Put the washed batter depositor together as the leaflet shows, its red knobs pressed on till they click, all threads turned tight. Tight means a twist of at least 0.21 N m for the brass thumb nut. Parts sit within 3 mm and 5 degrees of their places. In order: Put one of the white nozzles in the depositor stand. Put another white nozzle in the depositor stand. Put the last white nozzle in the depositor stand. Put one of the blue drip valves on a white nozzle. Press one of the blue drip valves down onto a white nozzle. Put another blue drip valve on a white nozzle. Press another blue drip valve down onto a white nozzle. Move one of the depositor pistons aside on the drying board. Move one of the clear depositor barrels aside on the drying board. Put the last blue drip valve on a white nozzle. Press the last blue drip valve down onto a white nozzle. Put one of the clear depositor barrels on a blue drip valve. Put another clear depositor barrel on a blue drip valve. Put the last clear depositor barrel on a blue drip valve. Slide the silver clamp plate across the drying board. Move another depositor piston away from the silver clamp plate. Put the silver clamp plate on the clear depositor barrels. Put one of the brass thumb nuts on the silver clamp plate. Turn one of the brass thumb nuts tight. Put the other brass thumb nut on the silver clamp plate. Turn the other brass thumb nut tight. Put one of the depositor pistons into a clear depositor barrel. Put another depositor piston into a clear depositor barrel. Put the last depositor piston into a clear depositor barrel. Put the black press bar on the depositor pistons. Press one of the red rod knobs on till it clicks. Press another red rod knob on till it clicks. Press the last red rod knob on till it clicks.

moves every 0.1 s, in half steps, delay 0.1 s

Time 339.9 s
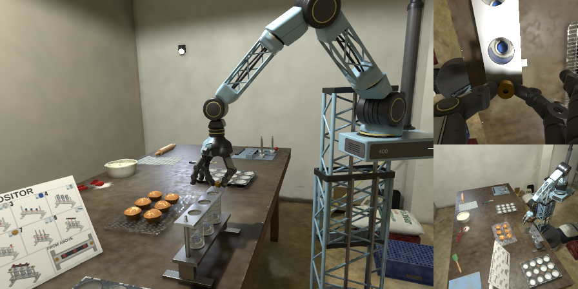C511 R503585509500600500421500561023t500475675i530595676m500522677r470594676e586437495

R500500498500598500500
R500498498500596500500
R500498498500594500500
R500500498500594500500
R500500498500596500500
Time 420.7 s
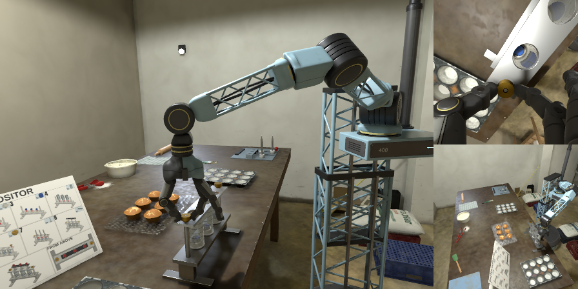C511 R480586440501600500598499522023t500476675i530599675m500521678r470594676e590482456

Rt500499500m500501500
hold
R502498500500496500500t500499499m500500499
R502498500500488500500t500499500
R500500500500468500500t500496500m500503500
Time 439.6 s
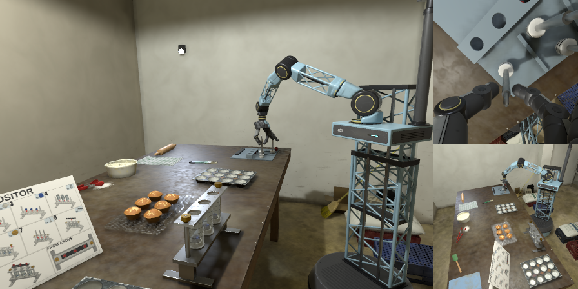C511 R581605795500600499590500543019t500478676i530622659m500520678r470622659e607471703

Rt500505500m500495500
Rt500505500m500495500
Rt500501500m500499500
Rt500507497i500501499m500488495r500501499
Rt500514494i500497502m500477489r500497502
Rt500520490i500494505m500469483r500494505
R500496500i500493506m500470485r500493506
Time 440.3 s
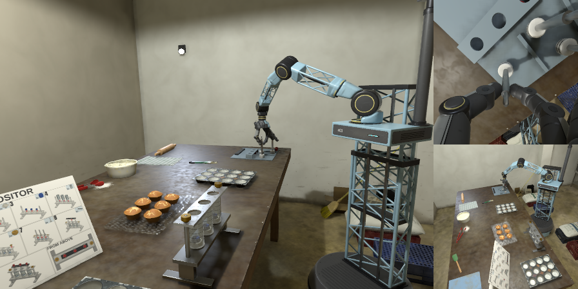C511 R581606795500600499590500543009t500483676i530620661m500515678r470620661e607471703

R502478498t500520491i500494504m500470485r500494504
R505458497i500495503r500495503
R514434493502500498500i500495503r500495503
R525418487t500519492i500493504r500493504
R532404484500502498500i500492504r500493504
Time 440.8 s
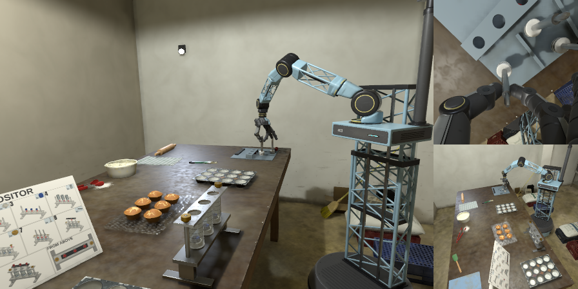C511 R582598794500600500590500543007t500484675i530609669m500514678r470609669e608465700

R536400483i500493504r500493504
R537396481498504498500i500494503r500494503
R537396481i500494503m500469484
R537396481501502496500
R537398481501502496500i500496501r500497501
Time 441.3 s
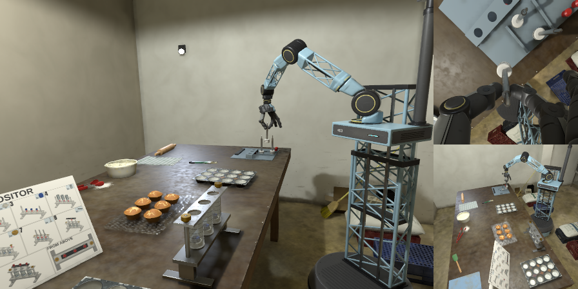C511 R591571790501600501591499541007t500484675i530598675m500514678r470599675e616447690

R532408482499504496500
R528422485r500497501
R521442490
R514458493
R507478497
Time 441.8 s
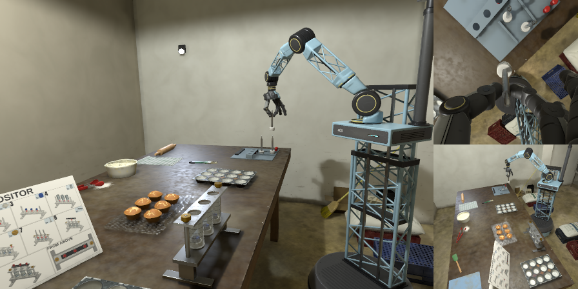C511 R599548785503600501592497540007t500484675i530594676m500514678r470595676e624433681

hold
hold
R500500500
hold
B502500504
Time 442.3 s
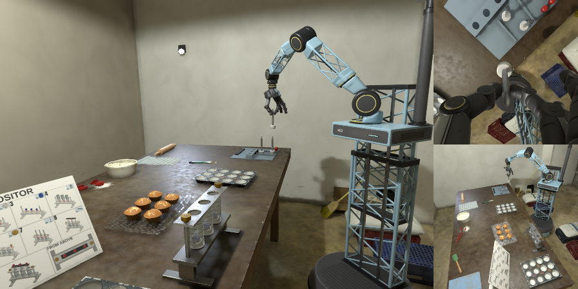C511 R600546785504600501592496540007t500484675i530594676m500514678r470595676e624433681

B506500510
B510500518
B514500524
R498498498 B518500531
R498498498 B522501538
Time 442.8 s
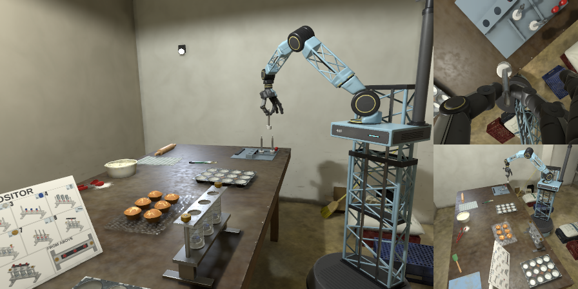C511 R589546778503600501590497544007t500484675i530594676m500514678r470595676e619433675

B525501545
B529501550
B532502555
R498500498 B535502562
B537502566
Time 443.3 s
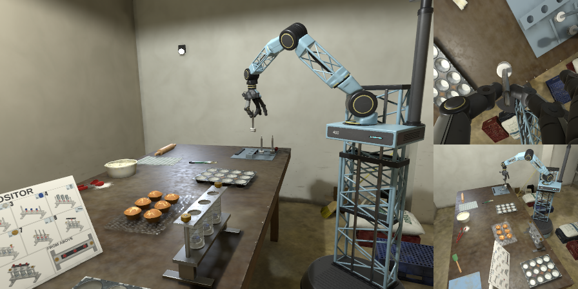C511 R551546743503600501579497561007t500484675i530594676m500514678r470595676e598433644

B540502569
R502498498502500500500 B542503574
R500498498 B543503577
B544503579
B544503579
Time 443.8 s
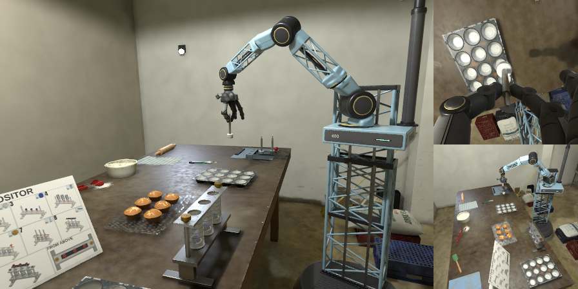C511 R514547691503600503562496578007t500484675i530594676m500514678r470595676e585433610

B545504581
B545504580
B545504578
B544504576
B542503574
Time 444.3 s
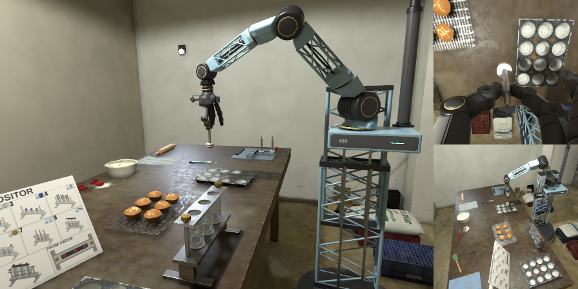C511 R487547617502600504536496593007t500484675i530594676m500514678r470595676e580433561

B540503571
B539503569
R502498500 B537503565
B534503559
R502498502 B530502553
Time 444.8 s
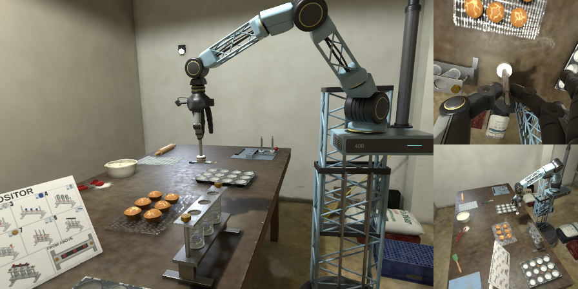C511 R484546547501600504510496599007t500484675i530594676m500514678r470595676e587433517

R501498504 B527502547
B524502541
B521502535
B517501527
R499498504 B512501521
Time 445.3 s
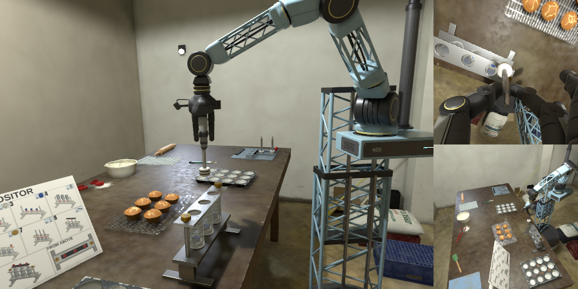C511 R491546501500600504493496600007t500484675i530594676m500514678r470595676e598433490

R499498506 B508501515
R499500506 B504501509
hold
hold
hold
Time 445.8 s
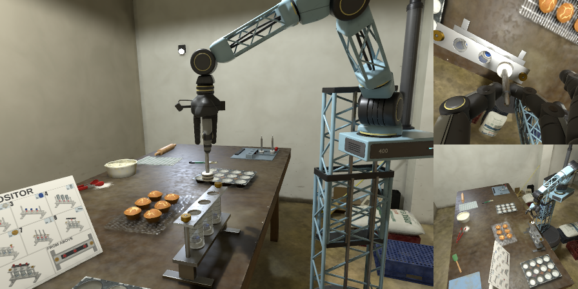C511 R494547491500600504488496599007t500484675i530594676m500514678r470595676e602433484

hold
hold
hold
hold
R507512506 B500500500
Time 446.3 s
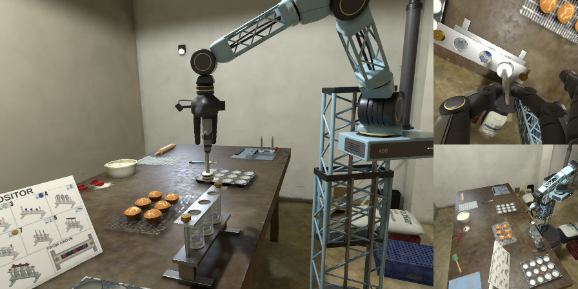C511 R494547490500600504488496599007t500484675i530594676m500514678r470595676e602433484

R514524513500502500500
R519536518502502500500
R519538518502502500500
R512536511
R505528505
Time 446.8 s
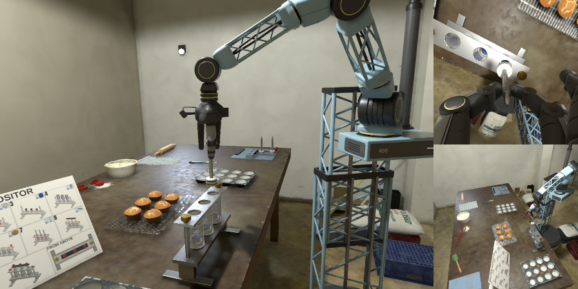C511 R498553494500600505489495599007t500484675i530594676m500514678r470595676e602433483

R502516502
hold
hold
hold
hold
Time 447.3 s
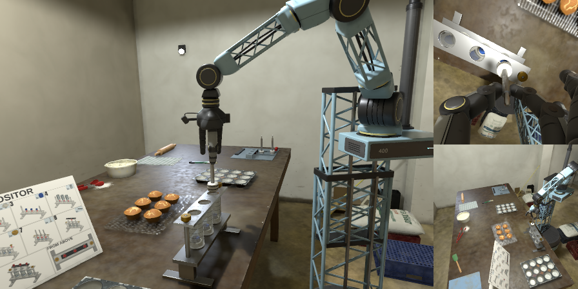C511 R498557494500600505489495599007t500484675i530594676m500514678r470595676e601434483

R500510502
R502520502500500502500
R500522502
R500518500
R502516500
